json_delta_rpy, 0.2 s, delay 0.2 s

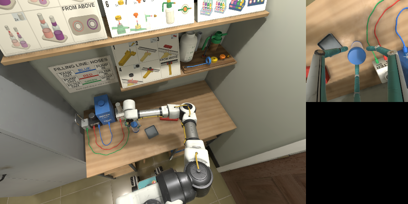R 522 -18 963, 0 0 -100, 83 55 0, 70, tips 0 -41 200, 36 21 199, -36 21 199. Camera 44 -28 2018, 51 -16 -84, -31 -95 0

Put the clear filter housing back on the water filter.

{"arm": {"grip": 0.32, "thumb": {"thumb_x": 0.0, "thumb_y": 3.5, "thumb_z": 0.0}, "index": {"index_x": -3.3, "index_y": -2.7, "index_z": 0.0}, "middle": {"middle_x": 3.3, "middle_y": -2.7, "middle_z": 0.1}}}
